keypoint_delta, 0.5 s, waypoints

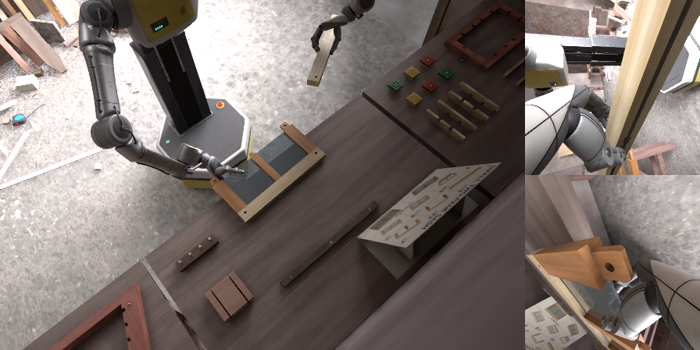R -195 1376 708, 94 -27 -19, 22 95 -22, 17, tips 16 34 134, 25 67 134, 6 67 135, -11 66 131. L 156 1236 1201, -24 64 -73, 95 0 -31, 41, tips 14 -22 134, 25 -79 135, 6 -80 135, -11 -73 131. Base. Camera 1388, -7 89 45, 100 8 0

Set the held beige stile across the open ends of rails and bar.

R470501517499495501501504499t500499500i500503501m500500500r500502500 L500499500486501504514501495t508466490i498520495m500512497 B500500500
